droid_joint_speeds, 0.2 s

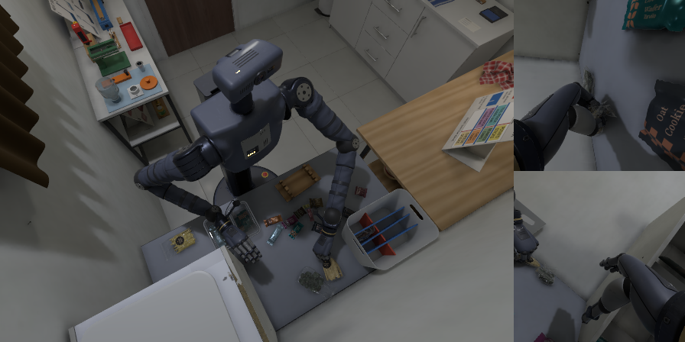R joints -44 33 -10 129 -100 -24 114, 371 -233 160, 79 4 -62, 61 13 78, 96, tips 15 -12 123, 21 106 124, 4 106 125, -13 107 122, -28 104 102. L joints 45 26 -81 78 40 -22 -37, 578 19 14, 61 2 -79, -3 100 0, 0, tips 16 -38 122, 17 -54 123, 7 -45 62, -10 -43 56, -22 -42 51. Torso joints 749. Base. Camera 516 -277 1274, -34 23 -91, 62 79 -3

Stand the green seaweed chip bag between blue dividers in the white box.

[0.00, 0.00, 0.00, 0.00, 0.00, 0.00, 0.00, 0.00, 0.000, 0.000, 0.000, 0.000, 0.000, 0.000, 0.000, 0.000, 0.000, 0.000, 0.000, 0.000, 0.000, 0.000, 0.000, 0.02, 0.03, 0.03, 0.09, -0.01, -0.07, 0.03, 1.00, 0.000, -0.006, 0.001, -0.001, 0.007, -0.003, 0.000, 0.000, 0.000, 0.000, 0.000, 0.000, 0.000, 0.000, 0.000, 0.000, 0.000, 0.000, 0.00]
